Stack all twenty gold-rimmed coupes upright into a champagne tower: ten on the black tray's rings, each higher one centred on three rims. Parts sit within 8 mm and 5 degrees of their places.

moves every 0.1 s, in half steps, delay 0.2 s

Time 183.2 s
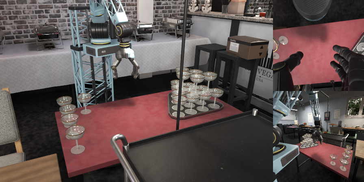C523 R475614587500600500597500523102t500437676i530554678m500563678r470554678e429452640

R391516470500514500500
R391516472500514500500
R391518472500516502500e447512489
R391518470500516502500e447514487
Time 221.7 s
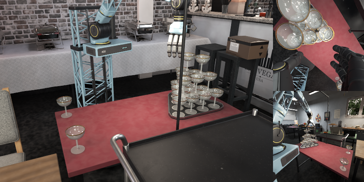C523 R554577582498600496465496407102t500437676i530554678m500563678r470555678e481458658

R412532425500492500500e469508452
R414532427500492500500e470512454
R414534427500492500500e472514454
R414532427500492500500e473516452
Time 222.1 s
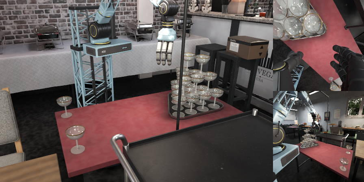C523 R537584567499600496470496405102t500437676i530554678m500563678r470555678e475459650

R412532427500494502500e473516450
R412532427500494502500e471520450
R414532427500492500500e471522450
R412534427500492500500
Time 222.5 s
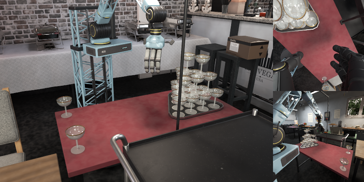C523 R519591552499600497475497403102t500437676i530554678m500563678r470555678e469463640

R412534427500492500500
R414534427500492500500
R414532427500492500500
R414532427500494500500
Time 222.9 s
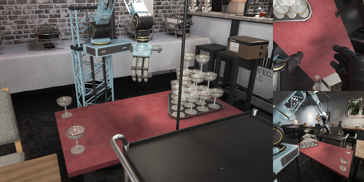C523 R501598537499600498481497402102t500437676i530554678m500563678r470555678e463468629

R414532427500494500500
R414532427500492500500
R412534427498492500500
R412532427498492500500
